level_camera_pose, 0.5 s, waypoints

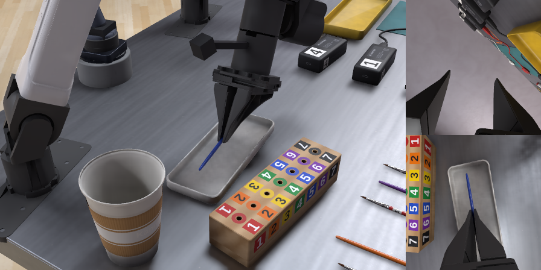R 23 402 559, -22 89 -40, -87 0 49, 5. L 243 317 976, 80 17 -57, 43 51 75, 75. Camera 1246, -1 58 81, 100 2 0
R506600390478589460413500549005 L561579494580517443543551575075

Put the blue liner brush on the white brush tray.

R506606390477589461413500550003
